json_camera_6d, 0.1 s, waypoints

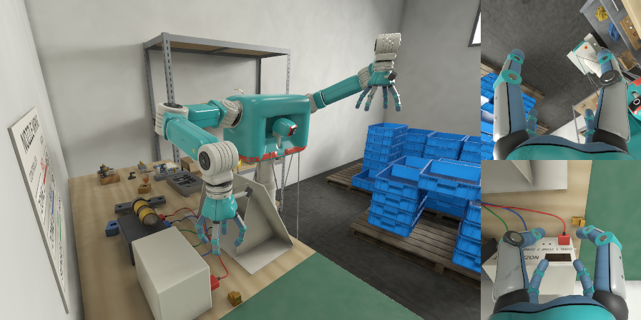R -48 199 569, 0 95 30, -14 30 -94, 65, tips 0 -40 123, 39 0 123, 0 39 123, -39 0 123. L 514 -200 867, 1 95 30, -81 18 -56, 126, tips 0 73 123, 73 0 123, 0 -73 123, -73 0 123. Base. Camera 510, -1 -95 -30
{"right": {"position": [-0.048, 0.199, 0.569], "rotation": [0.990, 0.038, -0.135, -0.140, 0.298, -0.944], "gripper": 0.065, "thumb": [0.000, -0.040, 0.123], "index": [0.039, 0.000, 0.123], "middle": [0.000, 0.039, 0.123], "ring": [-0.039, 0.000, 0.123]}, "left": {"position": [0.514, -0.200, 0.867], "rotation": [0.585, 0.239, -0.775, -0.811, 0.182, -0.556], "gripper": 0.126, "thumb": [0.000, 0.073, 0.123], "index": [0.073, 0.000, 0.123], "middle": [0.000, -0.073, 0.123], "ring": [-0.073, 0.000, 0.123]}, "base": [0.000, 0.000, 0.000]}

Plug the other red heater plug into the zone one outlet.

{"right": {"position": [-0.059, 0.143, 0.568], "rotation": [0.991, 0.048, -0.124, -0.133, 0.288, -0.948], "gripper": 0.066, "thumb": [0.000, -0.040, 0.123], "index": [0.039, 0.000, 0.123], "middle": [0.000, 0.038, 0.123], "ring": [-0.038, 0.000, 0.122]}, "left": {"position": [0.514, -0.200, 0.868], "rotation": [0.585, 0.243, -0.774, -0.811, 0.184, -0.555], "gripper": 0.126, "thumb": [0.000, 0.073, 0.123], "index": [0.073, 0.000, 0.123], "middle": [0.000, -0.073, 0.123], "ring": [-0.073, 0.000, 0.123]}, "base": [0.000, 0.000, 0.000]}
